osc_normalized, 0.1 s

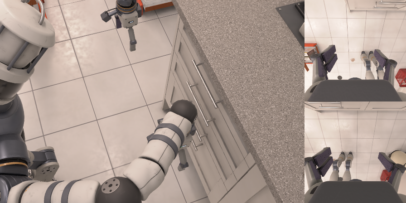R 490 -181 831, 0 0 -100, 0 -100 0, 120. L 496 267 822, 1 -2 -100, 1 -100 2, 103. Camera 241 -505 1824, 22 43 -87, 94 -34 6

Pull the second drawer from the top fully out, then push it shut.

[0.000, 0.000, 0.000, 0.000, 0.000, 0.000, -1.00, 0.055, -0.082, -0.080, -0.091, -0.065, 0.056, -0.05]
